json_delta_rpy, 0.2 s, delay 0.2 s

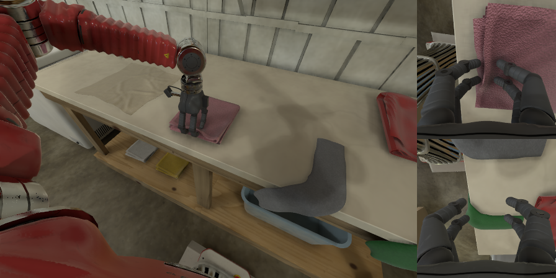R 459 -300 157, 0 0 -100, 100 0 0, 70, tips 18 -43 147, 18 43 147, -18 43 147, -18 -43 147. L 457 269 25, -6 0 -100, 99 10 -6, 26, tips 18 25 145, 18 -18 143, -18 -18 143, -18 23 144. Camera 110 36 440, 59 30 -75, 46 -89 0

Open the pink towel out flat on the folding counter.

{"right": {"grip": 0.56}, "left": {"position": {"x": -0.5, "y": -0.1, "z": -2.0}, "rotation": {"roll": 0.1, "pitch": -3.9, "yaw": 0.0}, "grip": 0.08, "thumb": {"thumb_x": 0.0, "thumb_y": 1.7, "thumb_z": 1.7}, "index": {"index_x": 0.0, "index_y": -4.6, "index_z": 3.1}, "middle": {"middle_x": 0.0, "middle_y": -4.8, "middle_z": 3.5}, "ring": {"ring_x": 0.0, "ring_y": 5.4, "ring_z": 2.4}}}
